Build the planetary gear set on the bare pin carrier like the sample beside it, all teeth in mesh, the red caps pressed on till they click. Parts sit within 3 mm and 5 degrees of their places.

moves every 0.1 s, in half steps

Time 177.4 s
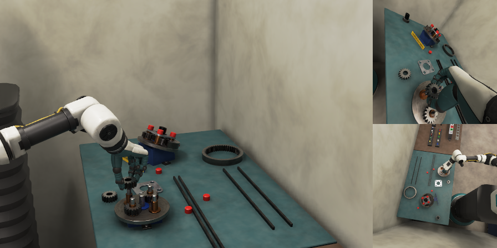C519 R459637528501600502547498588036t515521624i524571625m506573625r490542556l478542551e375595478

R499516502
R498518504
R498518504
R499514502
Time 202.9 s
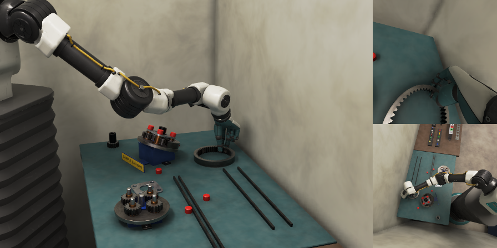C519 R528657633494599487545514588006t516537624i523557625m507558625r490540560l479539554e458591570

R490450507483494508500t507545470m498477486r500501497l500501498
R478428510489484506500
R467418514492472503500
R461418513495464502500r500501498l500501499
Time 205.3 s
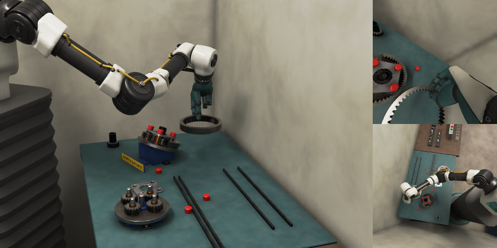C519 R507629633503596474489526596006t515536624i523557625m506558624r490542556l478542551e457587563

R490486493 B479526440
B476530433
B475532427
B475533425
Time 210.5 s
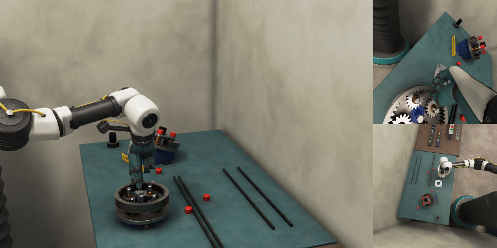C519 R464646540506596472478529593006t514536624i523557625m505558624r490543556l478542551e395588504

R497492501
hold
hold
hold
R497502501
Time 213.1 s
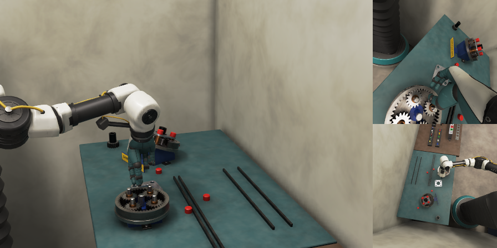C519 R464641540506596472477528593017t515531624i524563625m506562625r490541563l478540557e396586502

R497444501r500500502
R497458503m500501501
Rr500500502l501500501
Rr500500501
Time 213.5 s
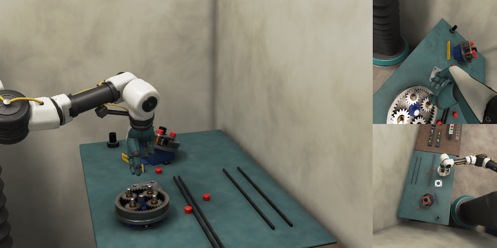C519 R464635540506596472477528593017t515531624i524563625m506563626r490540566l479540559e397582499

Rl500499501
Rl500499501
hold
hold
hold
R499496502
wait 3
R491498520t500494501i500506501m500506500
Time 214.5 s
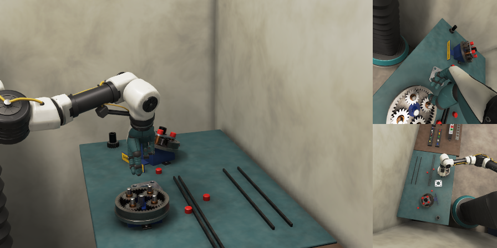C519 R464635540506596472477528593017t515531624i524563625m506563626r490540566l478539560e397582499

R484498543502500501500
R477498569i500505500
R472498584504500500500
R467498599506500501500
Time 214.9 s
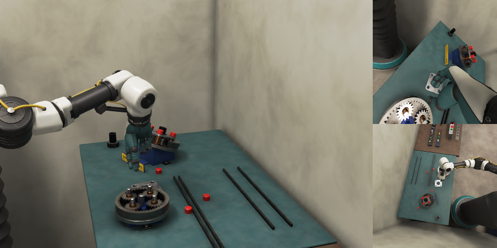C519 R461635551506596474477527594029t515525625i524569625m506569626r490540566l478539560e396588505

R463500609506498501500
R462500615508498502500
R462500617510498502500
R461500614512498503500
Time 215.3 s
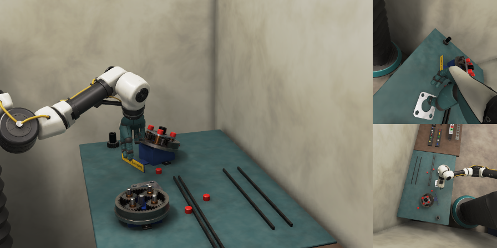C519 R454636572505598479476521595029t515525625i524569625m506569626r490540566l478539560e393598521

R461498614512498503500
R461498612514498502500
R462500615514498502500
R463500613514498504500
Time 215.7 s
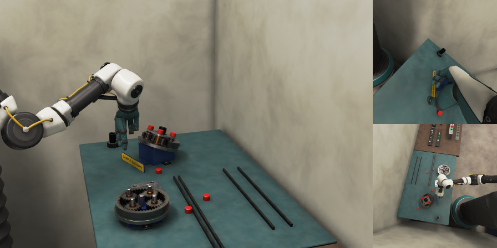C519 R447636594503599488474513596029t515525625i524569625m506569626r490540566l478539560e389605539

R462500617514496504500
R461500614514498504500
R461500614513498501500
R461498612513498501500
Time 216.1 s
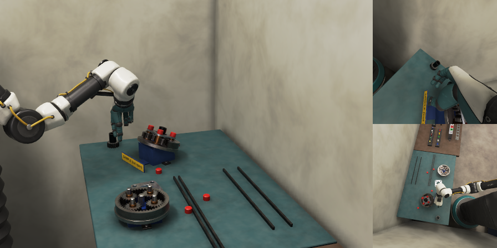C519 R440637617501600496472504596029t515525625i524569625m506569626r490540566l478539560e383606558

R461498612510498502500
R463500609508498502500
R465502600506498501500
R469506587506500501500
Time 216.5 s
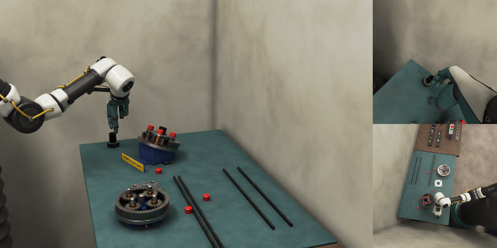C519 R433638638499600502471498596029t515525625i524569625m506569626r490540566l478539560e378604574

R475510572504500500500
R481518551
R487520534503500499500
R491516515
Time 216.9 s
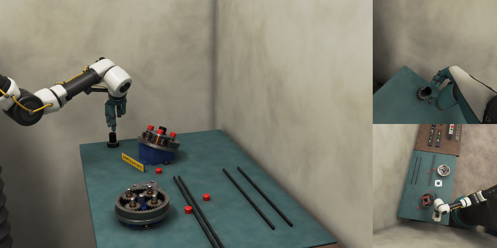C519 R430641649499600504471496596029t515525625i524569625m506569626r490540566l478539560e376601581

hold
R497498501
hold
hold
R496510500
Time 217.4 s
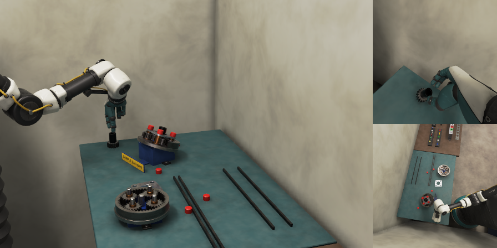C519 R429642650499600504471495596029t515525625i524569625m506569626r490540566l478539560e375601581

R496524498502498501500
R495532497
R497526497
R497520501
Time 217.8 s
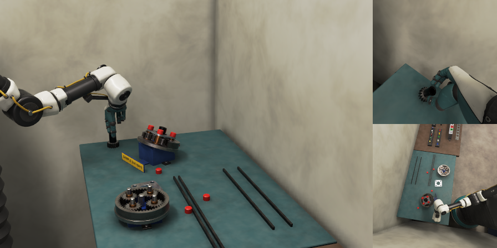C519 R429647650498600505470494595029t515525625i524569625m506569626r490540566l478539560e375602581

R497514501
R497506501
hold
hold
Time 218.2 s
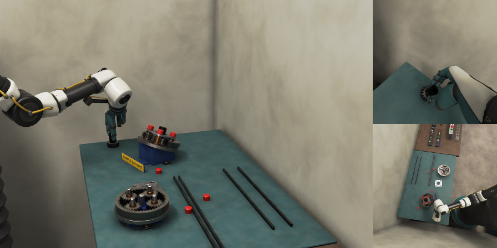C519 R429650650498600505470494595029t515525625i524569625m506569626r490540566l478539560e375602580

hold
Rt500508500i500495500m500494500
hold
Ri500495500m500494500
Rt500503499i500499500m500499499
Rt501513496i499495498m500494497r500500499l501500499
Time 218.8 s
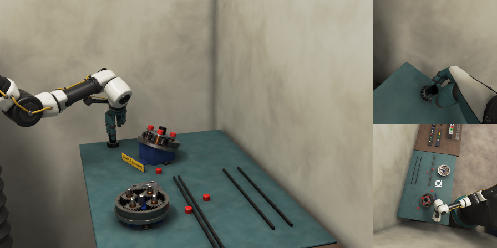C519 R429650650498600505470494595021t515529625i524565626m506565626r490540566l478539560e375602580

Rt502524491i498490496m500489495r500500497l501500497
R497494501t503530488i498486495m499486494
R497482501r500500497l501500497
R499466497500502500500t503527489r500500497l501500497
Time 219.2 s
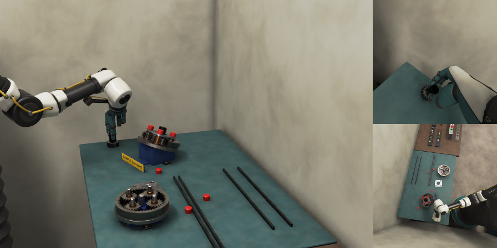C519 R429649650498600505470495595018t515532624i524565625m505564625r490540563l479539557e375602580

R505450485500506500500m500486494
R511444467500510500500r500500497l500500498
R522446442500516500500l500500498
R530454421500522500500r500501497l500501498
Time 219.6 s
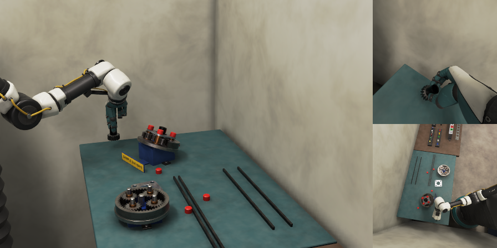C519 R431640644499600506476494597017t515532624i524565625m505564625r490540560l479539554e376604576

R538464403498528499500
R539470401500532500500
R537476405500536500500t502527489r500501498l500501499
R534478412500540500500
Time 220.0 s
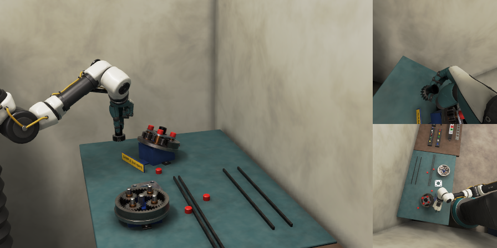C519 R439635626500600505497495600017t515532624i524565625m505564625r490541558l479540552e378609560

R530480421500540500500
R530482426500540500500r499501499l500501499
R529482428498540499500
R528482429498540499500
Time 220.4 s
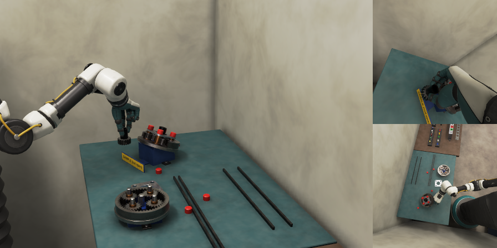C519 R446632610501600505524495597017t515532624i524565625m505564625r490542556l478542551e379611544

R527482431500538500500
R527484431500540500500
R529482428500540500500
R529482423498540499500
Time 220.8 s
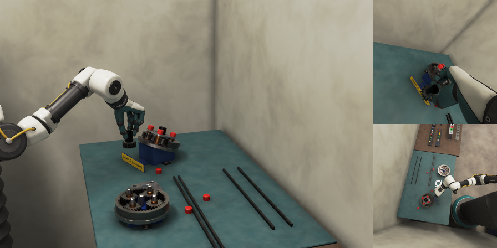C519 R452630597502600505549495587017t515532624i524565625m505564625r490542556l478542551e380609529

R532480416499538497500
R535478410501538498500
R539478406500536500500
R538478408500532500500
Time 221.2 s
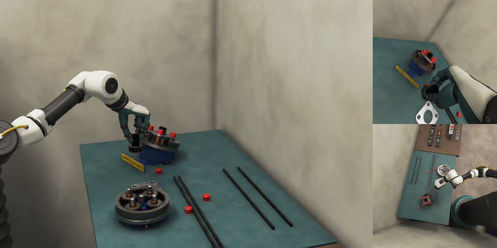C519 R459626579504600504569494572017t515532624i524565625m505564625r490542556l478542551e383601509

R535480415500524500500
R530480426500518500500
R525482437498514499500
R521486450498512499500
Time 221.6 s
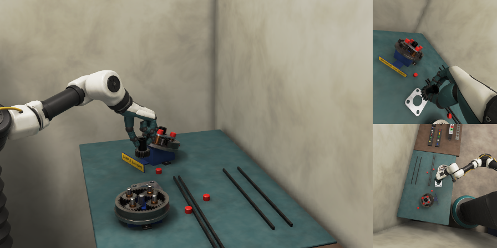C519 R465623564504600503578495562017t515532624i524565625m505564625r490542556l478542551e387584491

R512490470
hold
hold
hold
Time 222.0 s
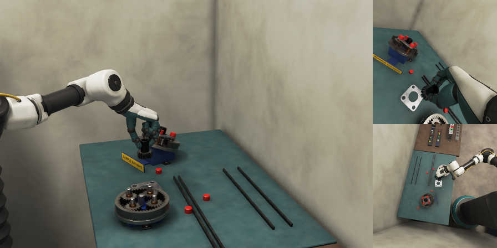C519 R467623560504600503580495560017t515532624i524565625m505564625r490542556l478542551e389577486

hold
hold
R499496502 B500500499
B503499490
B507498473
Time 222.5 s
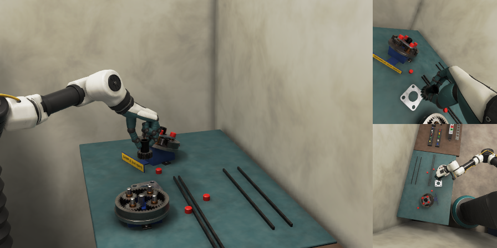C519 R467623559504600503581495559017t515532624i524565625m505564625r490542556l478542551e388577486

Ri497485495r500501500 B511496455
B514495443
B516494439
B515495441
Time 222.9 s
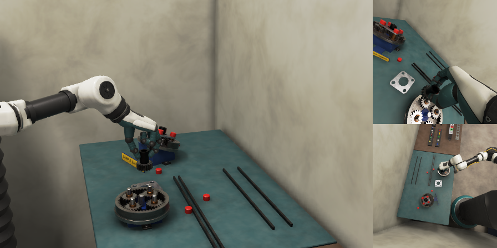C519 R468623537505600502589495546017t515532624i523565625m505564625r490543556l478542551e379577477

B512496452
B508497468
B503499487
hold
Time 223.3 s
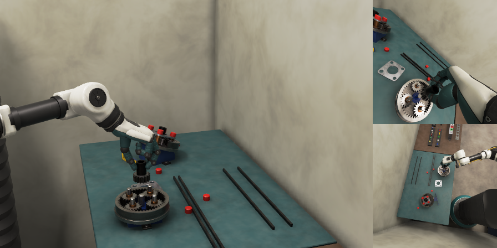C519 R468623522505600502593495537017t515532624i523565625m505564625r490543556l478542551e373577472

hold
hold
hold
hold
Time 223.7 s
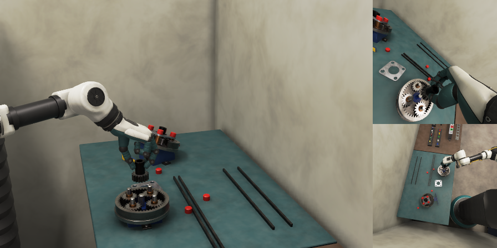C519 R467623523505600502593495537017t515532624i523565625m505564625r490543556l478542551e373577472

R501512503500502500500
R498526504500504500500
R497534505501504498500
R498528504501504498500
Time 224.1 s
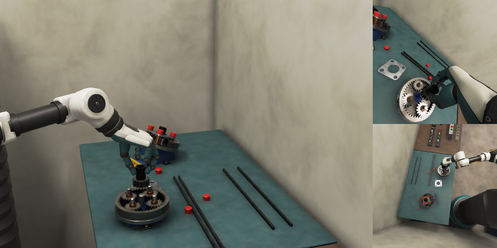C519 R467627523505600502593495535017t515532624i523565625m505564625r490543556l478542551e371583475

R499516502
hold
hold
hold
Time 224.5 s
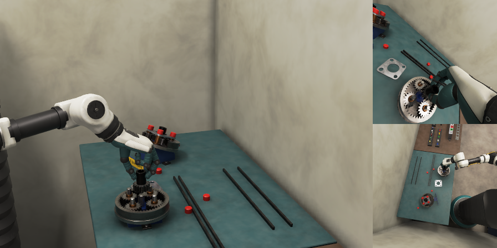C519 R467630523505600502594494534017t515532624i523565625m505564625r490543556l478542551e370586477

R496502505
R494508504501502498500
R494514504
R497514503
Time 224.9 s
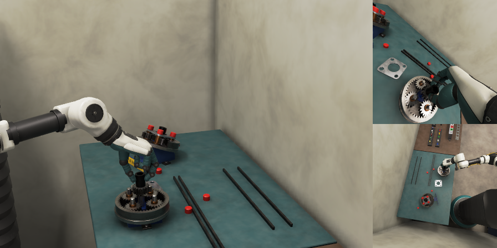C519 R467632523506600502594493533017t515532624i523565625m505564625r490543556l478542551e369587478

R499512502
R499508502
R499504502
hold
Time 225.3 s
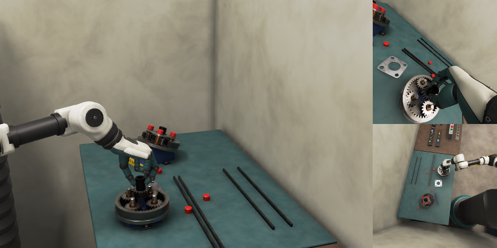C519 R467634523506600502594493533017t515532624i523565625m505564625r490543556l478542551e368590479

hold
hold
R499504502
R499512502
R499514502
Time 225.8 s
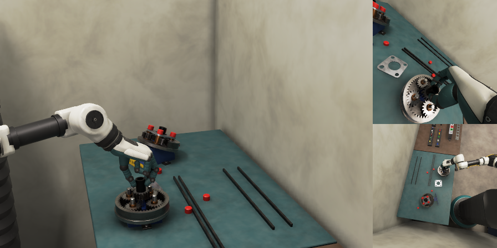C519 R467636523506600502594493533017t515532624i523565625m505564625r490543556l478542551e368591480

R499512502
R498514504
R498518504
R497518501
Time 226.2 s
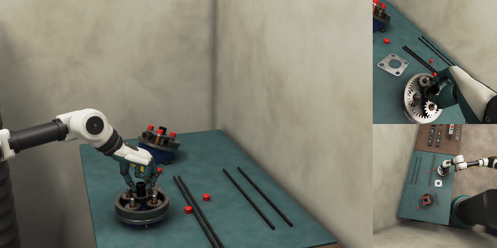C519 R467639523506600502594493533017t515532624i523565625m505564625r490543556l478542551e367594483

R499512502
hold
R498500504
hold
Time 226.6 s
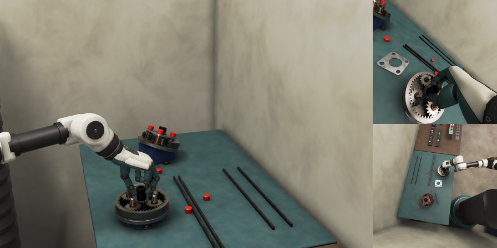C519 R467641523506600502594493533017t514532624i523565625m505564625r490543556l478542551e366595484

hold
hold
Rt502514496i499492498m501492497
Rt501500500i500499500m500499500
Rt500498500i500502500m500502500
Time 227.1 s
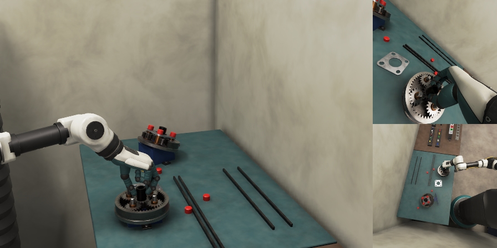C519 R467641523506600502594493533020t514530625i524565625m505566626r490543556l478542551e366595484

Rt500497500i500504500m499504500
hold
Ri500501500
Rt500497500i500498500m501499500r500499502l500499501
Ri500498500r500500504l501497503
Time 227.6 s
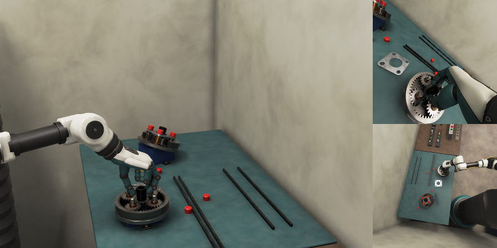C519 R467641523506600502594493533026t514528624i524568625m505569626r490543557l478541551e366595484

R500488500t501498500i500499500r500499504l501498505
R499472502r500499504l500500504
R499458502l500500503
R499452502r500500502
